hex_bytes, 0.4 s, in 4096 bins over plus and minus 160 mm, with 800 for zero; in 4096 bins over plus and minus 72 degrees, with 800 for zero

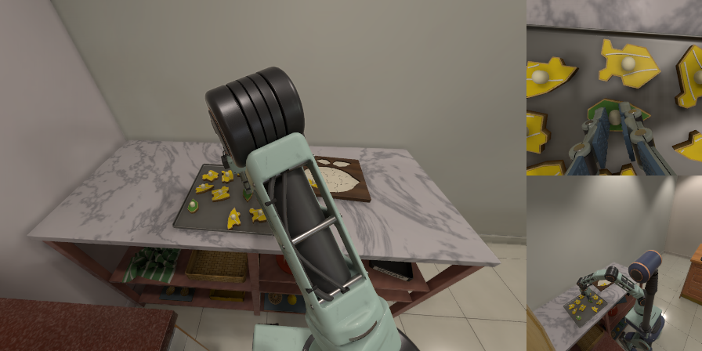R -60 538 528, 17 98 5, 25 1 -97, 16. Base. Camera 583, 0 67 74, 100 0 0

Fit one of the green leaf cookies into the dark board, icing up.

8B97F06818027FE7CDE74800800800
